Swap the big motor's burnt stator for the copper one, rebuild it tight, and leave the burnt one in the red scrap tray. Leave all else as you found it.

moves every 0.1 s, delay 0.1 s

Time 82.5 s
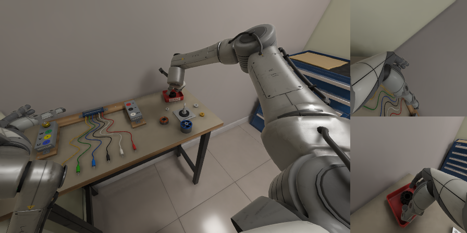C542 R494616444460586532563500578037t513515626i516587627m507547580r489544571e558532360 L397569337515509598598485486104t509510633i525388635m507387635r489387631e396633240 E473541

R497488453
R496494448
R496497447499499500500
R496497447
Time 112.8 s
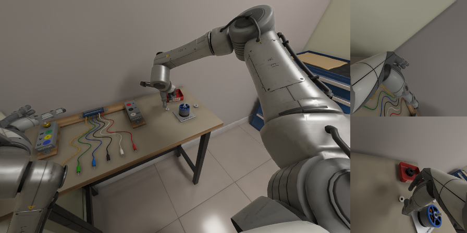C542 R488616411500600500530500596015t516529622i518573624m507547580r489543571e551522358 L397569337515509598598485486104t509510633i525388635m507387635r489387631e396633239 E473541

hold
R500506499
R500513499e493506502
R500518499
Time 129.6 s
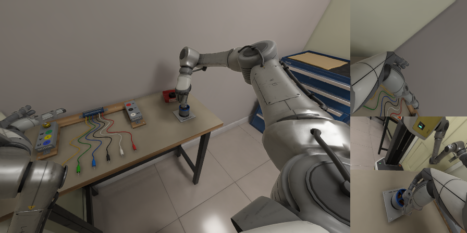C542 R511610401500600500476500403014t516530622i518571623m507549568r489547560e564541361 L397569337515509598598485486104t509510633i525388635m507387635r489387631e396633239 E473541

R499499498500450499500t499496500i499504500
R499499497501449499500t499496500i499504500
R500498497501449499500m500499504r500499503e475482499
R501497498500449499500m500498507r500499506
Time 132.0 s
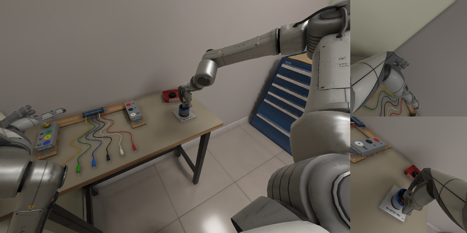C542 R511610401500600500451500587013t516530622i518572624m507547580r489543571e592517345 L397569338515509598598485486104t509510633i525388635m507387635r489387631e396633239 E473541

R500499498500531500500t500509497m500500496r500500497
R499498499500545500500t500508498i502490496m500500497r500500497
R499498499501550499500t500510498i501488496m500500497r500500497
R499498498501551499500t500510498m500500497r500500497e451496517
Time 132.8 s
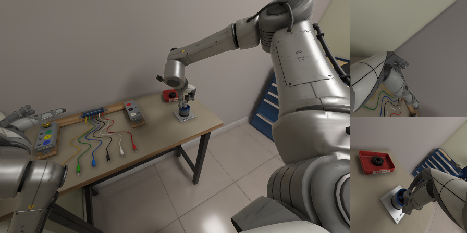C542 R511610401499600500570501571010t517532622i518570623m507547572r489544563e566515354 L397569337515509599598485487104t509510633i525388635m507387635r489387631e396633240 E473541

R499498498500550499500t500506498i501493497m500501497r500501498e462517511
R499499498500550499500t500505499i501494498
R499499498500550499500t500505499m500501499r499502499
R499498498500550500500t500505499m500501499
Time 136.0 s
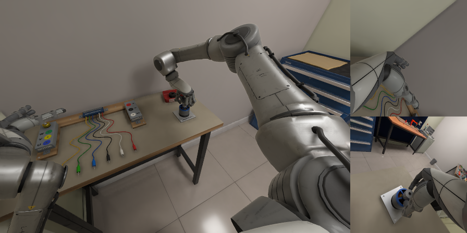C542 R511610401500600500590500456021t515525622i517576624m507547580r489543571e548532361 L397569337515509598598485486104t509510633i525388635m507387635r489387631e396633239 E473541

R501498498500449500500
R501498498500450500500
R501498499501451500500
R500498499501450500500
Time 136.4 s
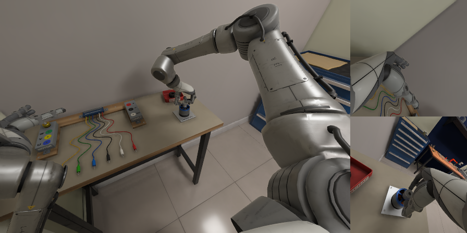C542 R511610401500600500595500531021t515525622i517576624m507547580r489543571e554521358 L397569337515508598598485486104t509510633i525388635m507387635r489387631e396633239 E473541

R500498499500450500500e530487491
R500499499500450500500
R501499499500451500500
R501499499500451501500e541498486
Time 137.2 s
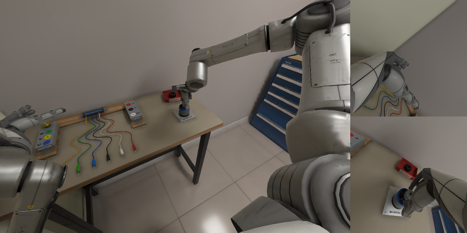C542 R511610401502600500473501596021t515525622i517576624m507547580r489543571e586515348 L397569338515509598598485486104t509510633i525388635m507387635r489387631e396633240 E473541

R500498501500481502500t501505500i501495500e511504496
R500498501500492502500t500502500i500498500
R500499500500500501500t500504499i500495498
R500499499500509500500t500508498i501491497m500500497r500501497
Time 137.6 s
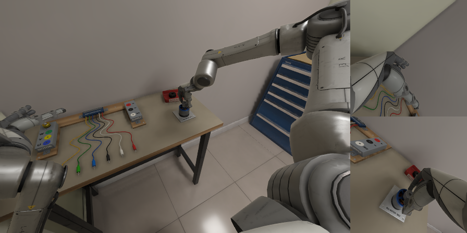C542 R511610401500600500449500586014t516529622i518572624m507547580r489543571e592517345 L397569338515509598598485486104t509510633i525388635m507387635r489387631e396633239 E473541

R500499498499519500500t501512496i502488495r500500497
R500499498500534500500t501511497m500500496r500500497
R499499498500546500500t501510497i502489496m500500497r500500497
R499498499501551500500t501509498m500500497r500500497e455494517
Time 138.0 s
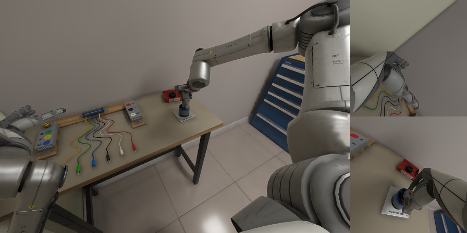C542 R511610401500600499476501597011t517532622i518570623m507547577r489543568e587516347 L397569338515509598598485486104t509510633i525388635m507387635r489387631e395633239 E473541

R500498499501551499500t501509498i502490497m500500497r500500497
R499498498500551499500t500509498m500500497r500501497
R499499498500552499500t500508498i501492497m500500497r500501497
R500499498500551499500t500507498i500493497m500500497r500501497e454510513
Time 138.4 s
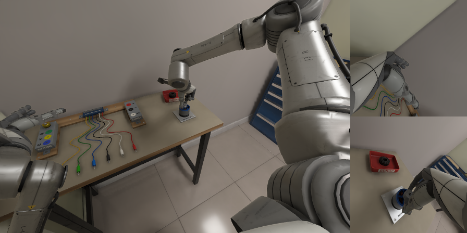C542 R511610401499600500558501582011t517532622i519570624m507547572r489544563e570515353 L397569338515509599598485487104t509510633i525388635m507387635r489387631e396633239 E473541

R499499498500551499500t500506498i500494498m500500497r500501498
R499499498499551499500t500505498i501495498m500501497
R500499498499550499500t500505499r500502499
R500499498500550499500t500505499i501494498
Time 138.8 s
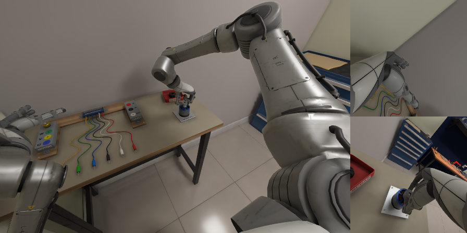C542 R511610401500600500598500517012t517531622i518570624m507548568r489545561e554520358 L397569337515509599598485487104t509510633i525388635m507387635r489387631e396633239 E473541

R499499498500550500500t500506499i501493498
R499499498500550500500t500506498
R499499498500549500500t500505499
R499499499501549500500t500505499i500494498
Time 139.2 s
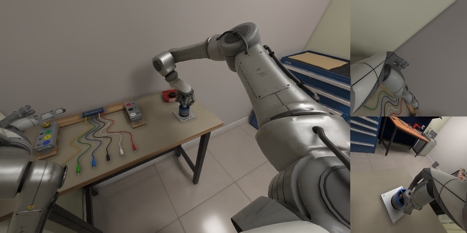C542 R511610401500600500583500444012t517532622i518570624m507548568r489547560e548531361 L397569337515509598598485486104t509510633i525388635m507387635r489387631e396633239 E473541

R499499499501550500500t500504499i500495498e505519502
R499499498500550501500t500504499m500500501r500499501
R499499499500550501500m500500502
R500499499500550501500t500504499r500499502
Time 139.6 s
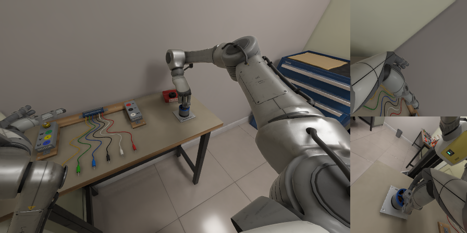C542 R511610401500600500521500402012t516531622i518570624m507548568r489546561e551539362 L397569337515509598598485486104t509510633i525388635m507387635r489387631e396633239 E473541

R500499498500545500500t500502499i500497499r500500501
R499499498500533500500t500501500i500499500m500500499r500500499
R499499499500518501500t500499500i500501500
R499499499500500501500
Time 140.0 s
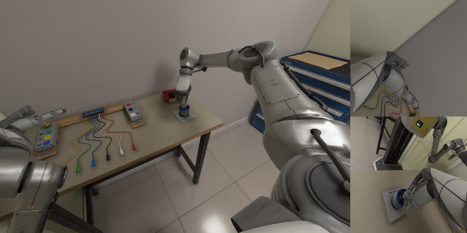C542 R511610401501600500464500407013t516530622i518570624m507548569r489546561e564542361 L397569337515509598598485486104t509510633i525388635m507387635r489387631e395633239 E473541

R499499499501483500500t500499500i500501500
R499499498501466500500t500499500i500501500
R500499498500454500500t499496500i499504500
R500498498500449499500i499505500m500499504r500499504
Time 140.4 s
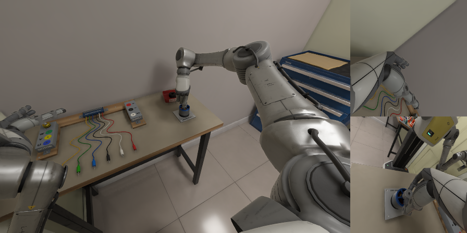C542 R511610401499600500496500400015t516529622i518572624m507548569r489546560e560542362 L397569337515509598598485486104t509510633i525388635m507387635r489387631e396633239 E473541

R500498497500449498500m500499507r500499506e468488500
R501498497500449498500i500501500m500499508r500499506
R501498498500448499500m500500507r500499506
R501498499500448499500r500499505
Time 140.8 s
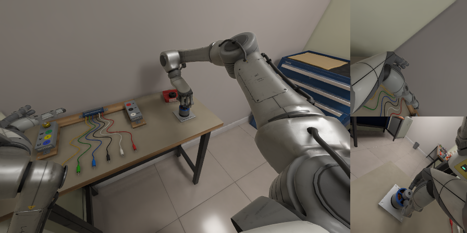C542 R511610401499600500566501425020t516525622i517576624m507547576r489544567e549537362 L397569337515509599598485486104t509510633i525388635m507387635r489387631e396633239 E473541

R501498499500448499500m500500503e496475495
R501497499501449499500
R501497499501450499500
R501498499500450499500
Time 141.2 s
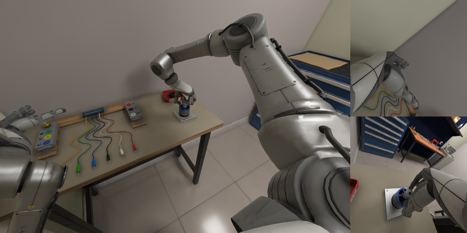C542 R511610401499600500600501493020t516525622i517576624m507547580r489544571e550526360 L397569337515508598598485486104t509510633i525388635m507387635r489387631e396633239 E473541

R501498499500450499500
R501499499500450500500
R501499499500450500500e532485490
R501498499501450500500
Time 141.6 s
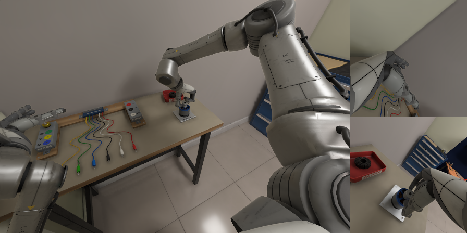C542 R511610401500600499577500564020t516525622i517576624m507547580r489544571e560518356 L397569337515508598598485486104t509510633i525388635m507387635r489387631e396633239 E473541

R501498499501450500500
R501499499500451501500
R501499499500451501500e542502485
R501499500500450501500
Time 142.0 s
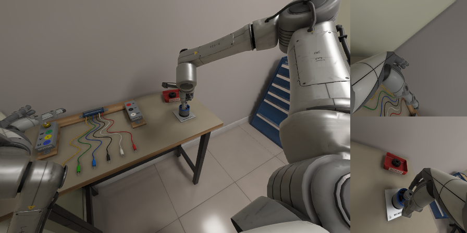C542 R511610401501600500511500599020t516525622i517576624m507547580r489544571e577515351 L397569338515509598598485486104t509510633i525388635m507387635r489387631e396633239 E473541

R501499500499454501500t500503500i500497500
R501498500500467501500t501505500i501495500
R501498501500481502500t501505500i501495500
R500499501500492502500t500501499i500499499
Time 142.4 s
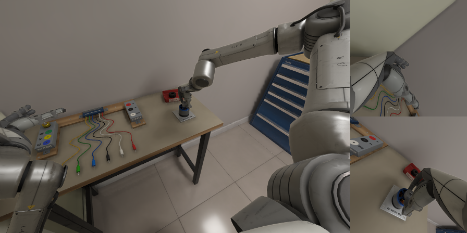C542 R511610401501600500453500588015t516529622i518573624m507547580r489544571e591517345 L397569338515509598598485486104t509510633i525388635m507387635r489387631e395633239 E473541

Rt500503499i500496498m500500499r500500499
Rt500505498i501494497m500500496r500500497
Rt500505499i501495499
R500499499500502500500t500505499m500500496r500500497
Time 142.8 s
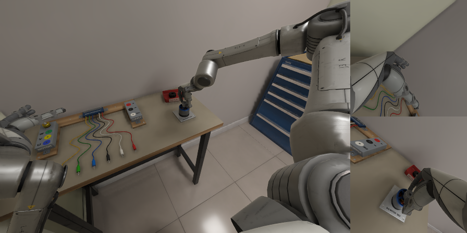C542 R511610401500600500449500586012t516530622i518570623m507547578r489544569e593518345 L397569338515509598598485486104t509510633i525388635m507387635r489387631e396633240 E473541

R500498498500509500500t500505499i500496499m500500497r500500497
R500498498500519499500t500506499i500495498m500500497r500500497e484492506
R500499498500534499500t500506499i501494498m500500497r500500497
R500499499500545500500t500506499i501493498m500500497r500501497
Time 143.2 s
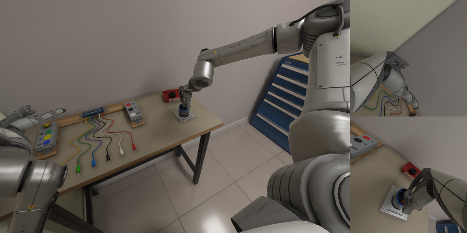C542 R511610401500600500469500595012t517531622i518571623m507547574r489544565e590517346 L397569338515509598598485486104t509510633i525388635m507387635r489387631e396633239 E473541

R500498499501550500500t500507498i501492497m500500497r500501497e456496517
R500498499501551499500t500508498i501491497m500500497r500501497
R500499498500551498500t501510497i502490496m500501497r500501498
R500499498500551499500t501510497i502490496e452505514
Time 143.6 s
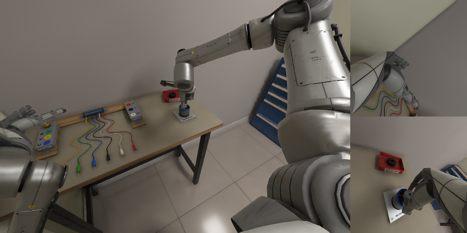C542 R511610401499600500542500591011t516531622i518570623m507547570r489545561e575515352 L397569338515509599598485487104t509510633i525388635m507387635r489387631e396633239 E473541

R500499498500550499500t501510497m500501499r500502499
R500498498500550499500t500510498m500501499
R499499498500550499500t501509498
R499499498500550500500t501509498i501491497
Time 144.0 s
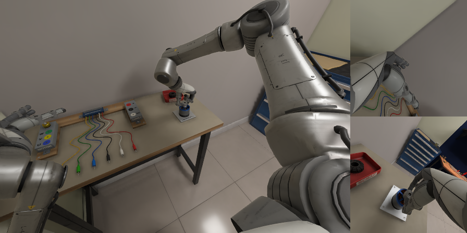C542 R511610401500600501590500544012t517531622i519570623m507548568r489547560e557518357 L397569337515509599598485487104t509510633i525388635m507387635r489387631e396633239 E473541

R500499498500550500500t501508497
R500499498500549500500t501508497i501492497
R499499498500549500500t501507498
R499499498500550500500t501508498
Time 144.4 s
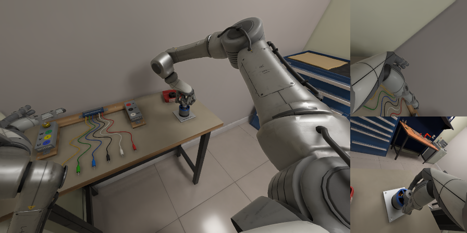C542 R511610401500600500592500461012t517531622i518570623m507549567r489547560e549528360 L397569337515509598598485486104t509510633i525388635m507387635r489387631e396633239 E473541

R499499498500550501500t501509498i501491497e498522504
R499499499500549501500t501509498
R499499499501549500500t501509498
R500499498501550500500t501508498
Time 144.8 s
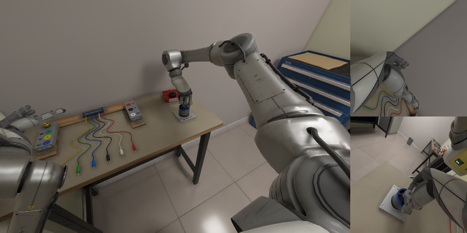C542 R511610401500600500540500408012t517532622i518570623m507549567r489547560e549537362 L397569337515509598598485486104t509510633i525388635m507387635r489387631e396633239 E473541

R500499498500550501500t501507498i501492497
R499499499500546501500t500505498i500495498
R499499499500533500500t500502500i500499500
R499499498500518500500t500500501i500501500
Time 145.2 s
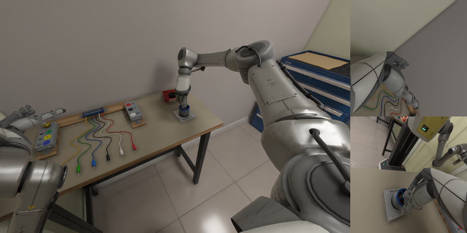C542 R511610401501600500471500404013t516531622i518570623m507549567r489547560e562542361 L397569337515509598598485486104t509510633i525388635m507387635r489387631e395633239 E473541

R499499498500500501500t500499500
R499499499500483501500i500501500
R499499499500466500500t500500499i500501500
R500499498500454499500t500497500i500504500
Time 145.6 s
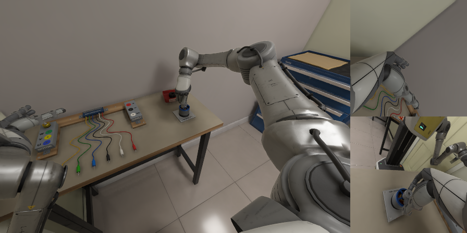C542 R511610401499600500479500402015t516529622i518572623m507549567r489547560e563542361 L397569337515509598598485486104t509510633i525388635m507387635r489387631e395633239 E473541

R500499498501449499500t499496500i499505500
R501498497500449499500m500499502r500499502e469486500
R501497497500449499500i500501500m500499506r500498505
R500498498500448499500m500499506r500499506
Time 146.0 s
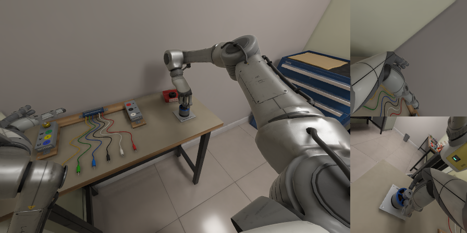C542 R511610401499600500550501414021t516526622i517577624m507548569r489546561e551539362 L397569337515509599598485486104t509510633i525388635m507387635r489387631e396633239 E473541

R501498499500448499500i500499500m500500507r500499506
R501498499501449498500m500500506r500499505
R501498499501449499500m500500505r500498504
R501498499500449499500m500500503r500499503e509475493
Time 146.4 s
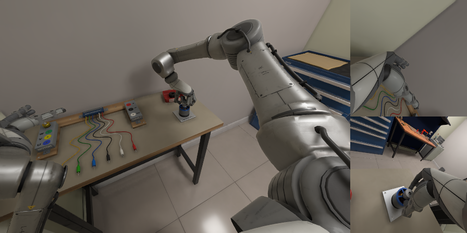C542 R511610401499600500596501473020t516525622i517576624m507547578r489544569e549529360 L397569337515509598598485486104t509510633i525388635m507387635r489387631e396633239 E473541

R502498499500449499500
R501498499500450499500m500500501
R501498499500450499500
R501498499501450500500
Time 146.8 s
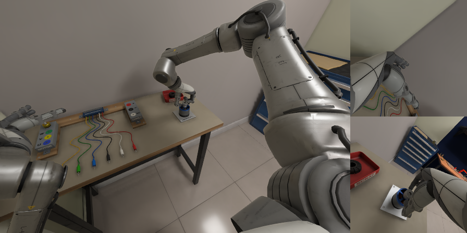C542 R511610401500600500587500548020t516525622i517576624m507547580r489544571e556519357 L397569337515508598598485486104t509510633i525388635m507387635r489387631e396633239 E473541

R501498499501451501500
R501499499500451500500
R501499499500450500500e541497486
R500499499500450501500
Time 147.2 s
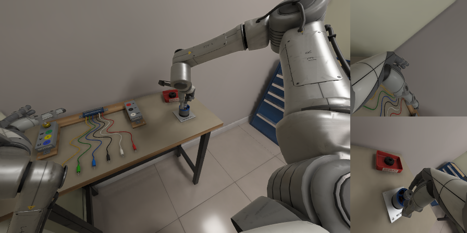C542 R511610401501600500529500596020t516525622i517576624m507547580r489544571e572515353 L397569337515508598598485486104t509510633i525388635m507387635r489387631e396633239 E473541

R501499499500450501500
R501499500499454501500t500502500i500498500
R501498501500467501500t501505500i501495500
R501498501500481502500e511504496
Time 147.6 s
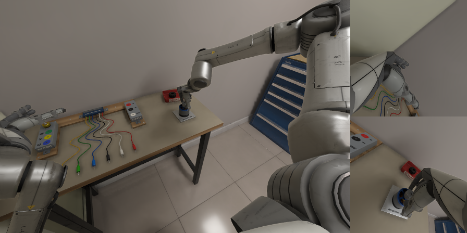C542 R511610401502600500460501592019t516526622i517575624m507547580r489544571e589516346 L397569338515509598598485486104t509510633i525388635m507387635r489387631e395633240 E473541

R500498500500492502500t501505500i501496500
R500499500500501501500t500502499i500498499
R500499499500509500500t500505498i500494497m500500498r500500498
R500499498499519500500t500509497i501490496m500500496r500500497
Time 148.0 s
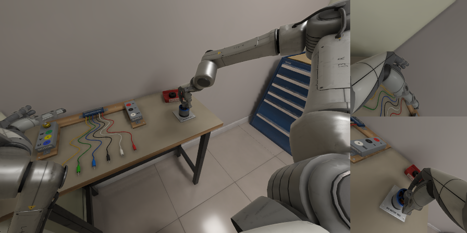C542 R511610401500600500452500588013t516530622i518571623m507547580r489544571e592517345 L397569338515509598598485486104t509510633i525388635m507387635r489387631e396633239 E473541

R500499498500534500500t501510497i502490496r500500497
R499498499500546500500t500510498i502489496m500500497r500500497
R499498499501551500500t500510498m500500497r500500497e455495517
R499499499501551499500t500510497m500500497r500500497
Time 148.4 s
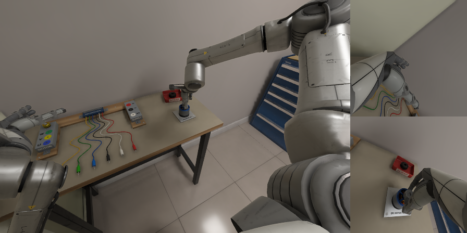C542 R511610401499600499504501600011t517532622i518570623m507547575r489544567e584516348 L397569338515509599598485487104t509510633i525388635m507387635r489387631e396633239 E473541

R500498498500551498500t500510497m500500497r500500497
R500498498500551499500t500510498i501490497m500500497r500501497
R500499498500551499500t500509498m500500497r500501497e455510513
R500499498500551499500t500509498m500500497
